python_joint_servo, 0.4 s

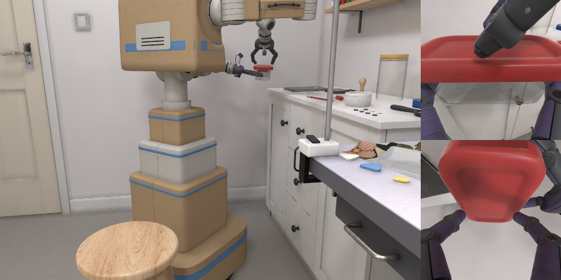R joints 95 40 -82 115 -67 -23 43, 500 -149 954, 58 34 -74, -47 88 4, 69, tips 0 -45 146, 0 41 147. L joints 30 -8 -29 78 -36 -21 105, 497 -138 889, 47 -86 -21, -88 -48 0, 126, tips 0 79 143, 0 -82 141. Torso joints 433. Camera -1031 -978 979, 77 59 -24, 61 -79 -2
right.servo_j([1.659, 0.690, -1.434, 2.008, -1.166, -0.405, 0.750])
right.gripper.move(0.069)
right.move_thumb(0.000, -0.045, 0.146)
right.move_index(0.000, 0.041, 0.147)
left.servo_j([0.522, -0.136, -0.500, 1.359, -0.623, -0.372, 1.832])
left.gripper.move(0.126)
left.move_thumb(0.000, 0.079, 0.143)
left.move_index(0.000, -0.082, 0.141)
torso.move(0.433)

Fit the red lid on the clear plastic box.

right.servo_j([1.655, 0.681, -1.441, 2.007, -1.170, -0.423, 0.754])
right.gripper.move(0.058)
right.move_thumb(0.000, -0.040, 0.146)
right.move_index(0.000, 0.038, 0.147)
left.move_thumb(0.000, 0.056, 0.150)
left.move_index(0.000, -0.042, 0.151)
